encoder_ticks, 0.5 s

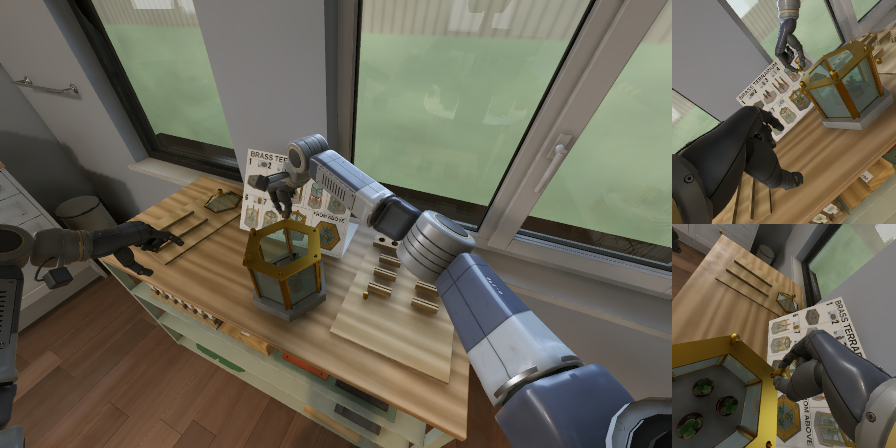R joints -7 84 -62 34 65 -64 -3, 679 91 217, 0 0 -100, 76 64 0, 4, tips 15 33 124, 16 59 125, 7 45 63, -10 43 56, -22 42 51. L joints 64 56 -44 73 87 -82 -54, 553 366 202, 24 -24 -94, -67 66 -34, 51, tips 15 -2 124, 15 -92 125, 6 -44 74, -10 -40 66, -21 -39 60. Torso joints 581. Base. Camera 119 -5 651, 75 -7 -66, -9 -100 0
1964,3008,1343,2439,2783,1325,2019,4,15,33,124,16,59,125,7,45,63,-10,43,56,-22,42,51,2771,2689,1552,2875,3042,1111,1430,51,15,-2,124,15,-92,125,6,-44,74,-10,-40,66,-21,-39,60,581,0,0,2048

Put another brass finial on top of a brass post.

1969,3003,1342,2449,2780,1327,2023,0,17,43,121,18,48,121,6,45,63,-10,44,55,-21,42,51,2771,2689,1553,2874,3042,1111,1430,51,15,-2,124,15,-92,125,6,-44,74,-10,-40,66,-21,-39,60,581,0,0,2048
